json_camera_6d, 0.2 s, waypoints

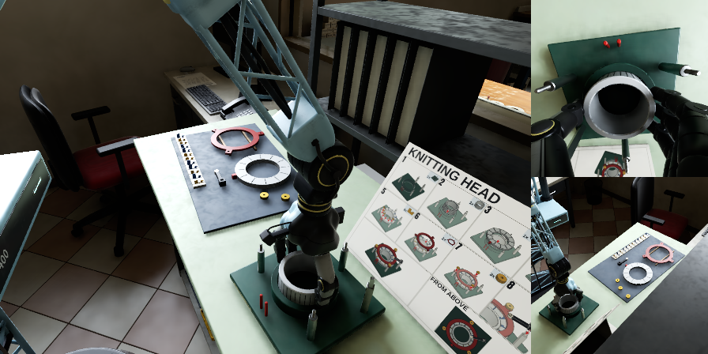R 85 196 686, 0 82 57, -37 -53 76, 107, tips 0 -66 176, 30 57 178, 0 64 178, -30 56 178. Base. Camera 632, 0 -82 -57
{"arm": {"position": [0.085, 0.196, 0.686], "rotation": [-0.929, 0.210, -0.305, -0.370, -0.534, 0.760], "gripper": 0.107, "thumb": [0.000, -0.066, 0.176], "index": [0.030, 0.057, 0.178], "middle": [0.000, 0.064, 0.178], "ring": [-0.030, 0.056, 0.178]}, "base": [0.000, 0.000, 0.000]}

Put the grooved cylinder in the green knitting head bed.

{"arm": {"position": [0.085, 0.203, 0.690], "rotation": [-0.929, 0.212, -0.303, -0.370, -0.526, 0.765], "gripper": 0.092, "thumb": [0.000, -0.034, 0.174], "index": [0.030, 0.040, 0.177], "middle": [0.000, 0.046, 0.178], "ring": [-0.030, 0.038, 0.177]}, "base": [0.000, 0.000, 0.000]}
